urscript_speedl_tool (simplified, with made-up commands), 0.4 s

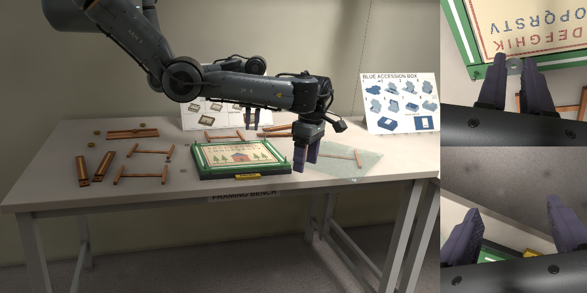R 248 388 869, 0 100 0, -64 0 -77, 71. L 123 377 1156, 0 100 0, -99 0 13, 20. Base. Camera 485, 1 37 93, 100 -3 0

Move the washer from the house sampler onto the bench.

right: speedl(in_tool([0.000, 0.000, 0.000, 0.00, 0.00, 0.00]), a=5)
right: rq_move(61)
left: speedl(in_tool([-0.125, -0.198, 0.021, -0.01, 0.00, -1.05]), a=5)
left: rq_move(228)
set_base([0.000, 0.000, 0.000])
